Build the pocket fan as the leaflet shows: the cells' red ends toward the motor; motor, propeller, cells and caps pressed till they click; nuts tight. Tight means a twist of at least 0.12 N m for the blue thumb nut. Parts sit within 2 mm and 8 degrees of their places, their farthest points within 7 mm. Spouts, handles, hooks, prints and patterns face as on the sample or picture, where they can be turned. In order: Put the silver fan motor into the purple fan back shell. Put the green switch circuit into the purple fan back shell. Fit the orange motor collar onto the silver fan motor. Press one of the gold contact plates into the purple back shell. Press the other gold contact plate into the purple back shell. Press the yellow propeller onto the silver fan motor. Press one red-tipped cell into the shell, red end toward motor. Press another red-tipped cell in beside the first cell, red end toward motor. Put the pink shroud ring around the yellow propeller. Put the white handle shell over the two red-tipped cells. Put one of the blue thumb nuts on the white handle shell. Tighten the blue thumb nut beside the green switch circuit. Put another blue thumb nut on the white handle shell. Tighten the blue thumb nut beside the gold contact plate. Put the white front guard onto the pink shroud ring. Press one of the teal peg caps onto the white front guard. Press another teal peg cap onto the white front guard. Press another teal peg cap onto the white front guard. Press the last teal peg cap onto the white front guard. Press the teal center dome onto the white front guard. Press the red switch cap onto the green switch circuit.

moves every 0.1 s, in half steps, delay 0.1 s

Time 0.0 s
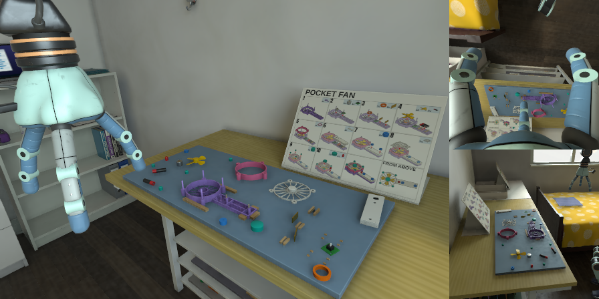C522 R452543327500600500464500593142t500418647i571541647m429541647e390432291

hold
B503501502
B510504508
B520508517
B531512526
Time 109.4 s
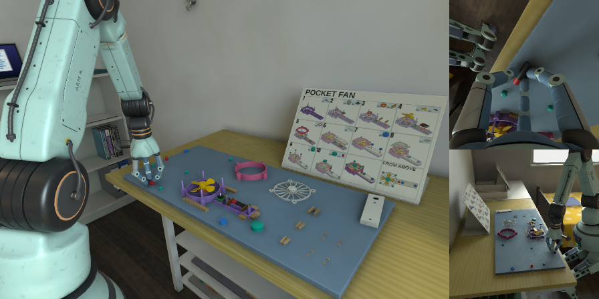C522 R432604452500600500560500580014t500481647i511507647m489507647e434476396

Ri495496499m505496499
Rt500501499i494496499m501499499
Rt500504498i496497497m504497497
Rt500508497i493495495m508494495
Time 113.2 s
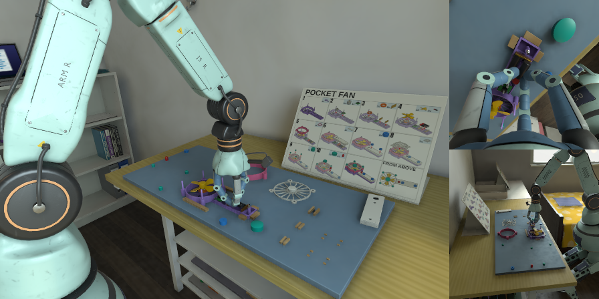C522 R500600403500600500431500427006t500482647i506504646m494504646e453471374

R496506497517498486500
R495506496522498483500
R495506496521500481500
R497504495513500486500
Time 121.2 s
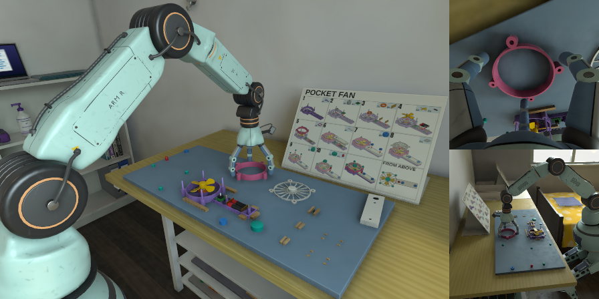C522 R517603459500600500497500400124t500430646i560535647m439535646e468497402

Ri496497500m505497500
Ri495497500m505497500
Rt500501500i495498500m505497500
Rt500502500i495498500m505497500
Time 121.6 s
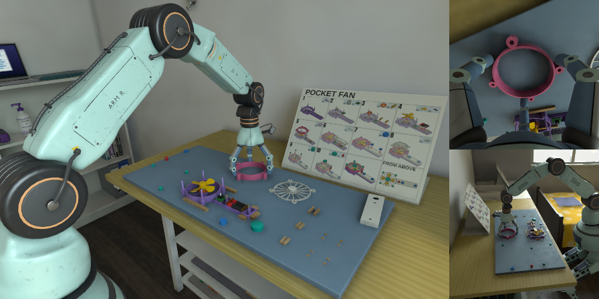C522 R517603459500600500497500400111t500436647i555531646m446532646e468497402

Rt500503500i495497500m505497500
Rt500504500i499500500m501500500
Rt500502500
Rt500503501i493497501m507496501
Rt500507500i487492500m514492500
Rt500511500i482489499m518489499
Rt500512500i483491499
Rm516491499
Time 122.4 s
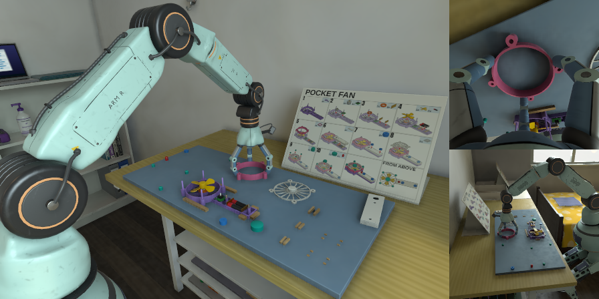C522 R517603459500600500497500400102t500439647i551529646m450528646e468497402

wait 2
R496476497500496500500
R492452493500490500500
R470438475500476500500
R446438457500462500500
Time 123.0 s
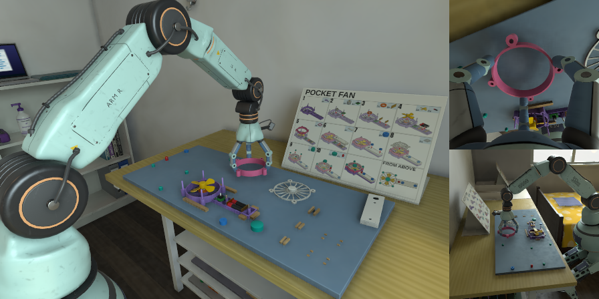C522 R516598458500600500500500400102t500439647i551529646m449528646e467494401

R427454443500450500500
R413474432498440501500
R409488427498436501500
R409494427498438501500
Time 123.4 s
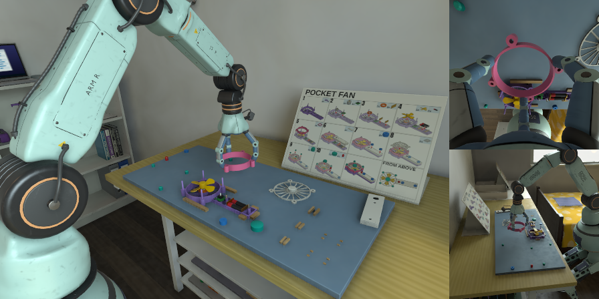C522 R503589449501600501530500405102t500439647i551529646m449528646e456479389

R413496432498448501500m517493499
R426498441498460501500
R450502459499476503500
R466506473499486503500
